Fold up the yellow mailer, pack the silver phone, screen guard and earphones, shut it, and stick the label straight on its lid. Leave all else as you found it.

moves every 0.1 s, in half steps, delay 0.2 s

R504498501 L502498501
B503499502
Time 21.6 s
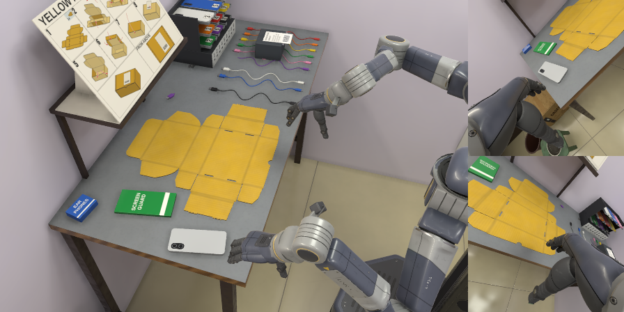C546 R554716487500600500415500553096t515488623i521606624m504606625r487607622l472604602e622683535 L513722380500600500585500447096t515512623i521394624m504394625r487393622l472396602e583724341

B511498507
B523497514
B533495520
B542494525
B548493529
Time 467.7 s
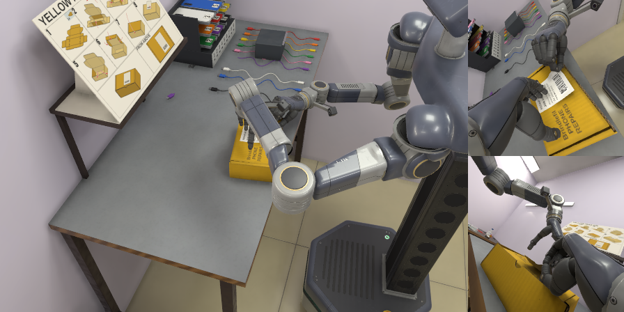C546 R530729503434549443463413468000t517539608i519549609m507545563r490543556l478541551e646741556 L514726488496598483483483403076t515498624i522408625m504408626r488408621l472406608e531681401

L502516501
L501516502
L502516501
L501516498
L501512496m500499500
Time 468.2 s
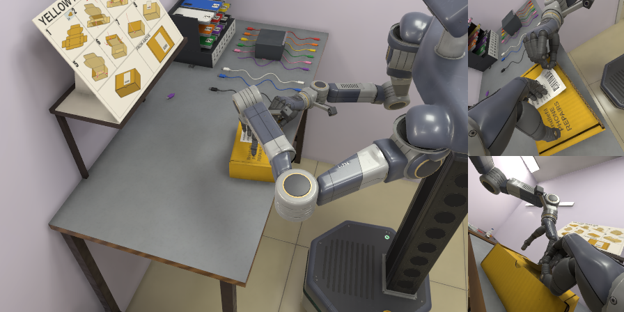C546 R530729503434549443463413468000t517539608i519549609m507545563r490543556l478541551e645742556 L515730486497599483483483403075t515498624i521408625m504408625r488408621l472406608e532682397

hold
Li501500500m500498501
hold
Rt504518487i503487490 Lm500497501
R501498498t502507496i501495497
R499494498t500499500i500501500
R499492498t500498500i500502501 Lm500496501
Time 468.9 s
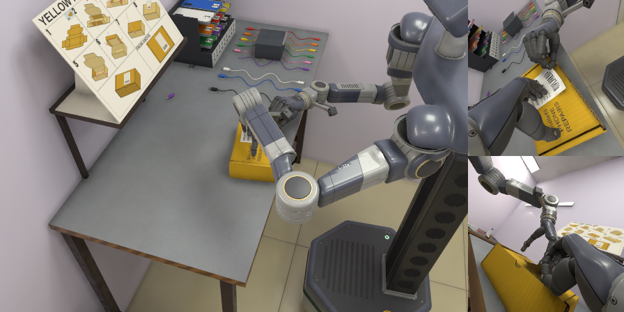C546 R530729503434549443463413468000t517539608i519549609m507545563r490543556l478541551e645742556 L515730486497599485482485403075t515498624i521408625m504409625r488408621l472406608e533684396

R497492497t500496500i499503501
R497492497t500495500i499504501
R499492498t500488498i498513499m500499505r500498503l500499501 Lm500496502
R499494498t500486498i498514498m500497505r500499503l501498505 Lm500495502
R499494498t500487498i499511498m500499507r500498506l500499504
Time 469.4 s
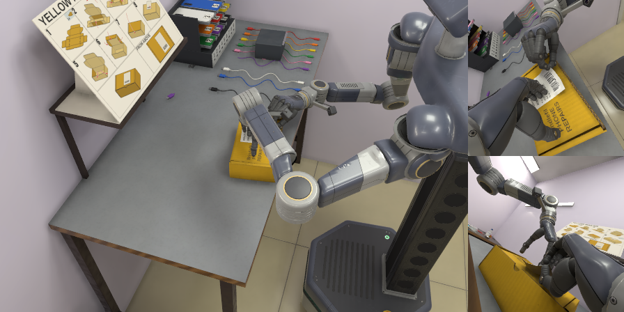C546 R529728502434549443463413468000t517535608i519552610m507545563r490543556l478541551e644742556 L515730486497599485483485403075t515498624i521408625m504409625r488408621l472406608e533684396

Rt501490499m499500506r500500504
Rm499500505l500500502 Lm499495501
Rm500500504r500500502
Rm500500502r500500502l501500502
Rt502495500r500500502
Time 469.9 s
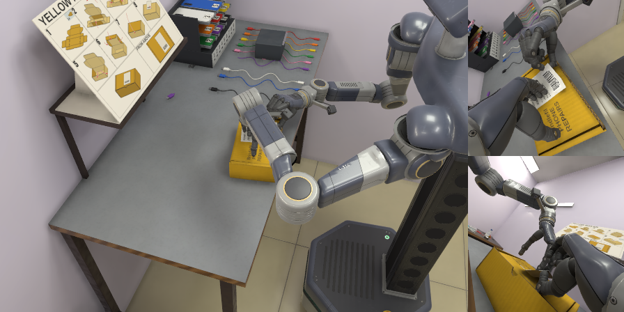C546 R529726502434549443463413468016t517524606i517566608m506544572r490541562l478540556e643741557 L515730486496599485482485403075t515498624i522408625m504408625r488408621l472406608e533684396

Rr500500502l501500502
hold
Rt502495500r500499501
Rr500499501l500499501
Rt502495500
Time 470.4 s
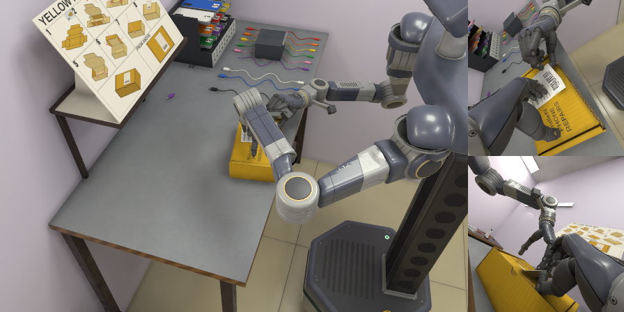C546 R529726502434549443463413468016t517524605i517567608m506543574r490541565l479540558e643741557 L515730486496599485482485403075t515498624i522408625m504408625r488408621l472406608e533684396

Rt502496500
Rt503496500
hold
Lm499495502
hold
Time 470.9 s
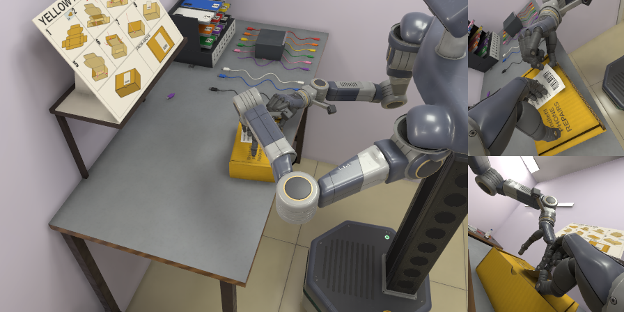C546 R529726502434549443463413468016t518524605i517567608m506543574r490540566l478539559e643741557 L515730486496599485482485403075t515498624i522408625m504408625r488408621l472406608e533684396

Rt502495501
hold
Rt502494502 Lm500494501
Rt502493502
hold
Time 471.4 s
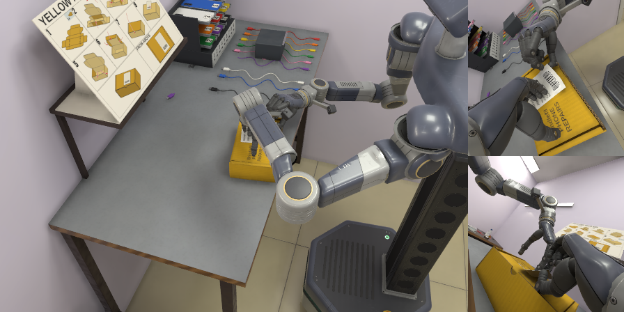C546 R529726502434549443463413468016t518524605i517567608m506543574r490540566l478539559e643741557 L515730486496599485482485403075t515498624i522408625m504408626r488408621l472406608e533684396

Rt502493501
Rt502492501
Lm499494501
hold
Rt503493500
L501512498
